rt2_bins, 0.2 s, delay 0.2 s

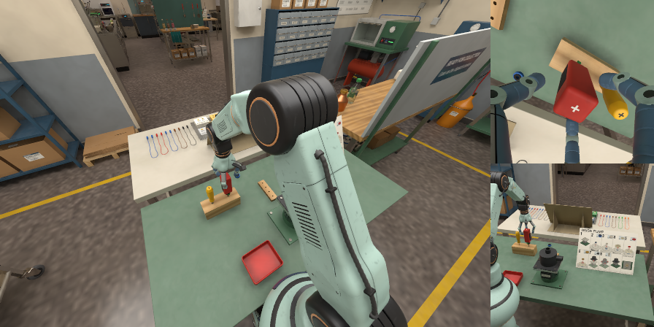R 514 120 214, 0 -1 -100, -19 98 -1, 74, tips 0 -45 146, 39 22 146, -39 22 146. Base. Camera 45 185 790, 66 -22 -72, -31 -95 0

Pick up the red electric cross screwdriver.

0 128 128 110 128 128 128 122 128 128 128 128 128 128 128 128 128 128 128 128
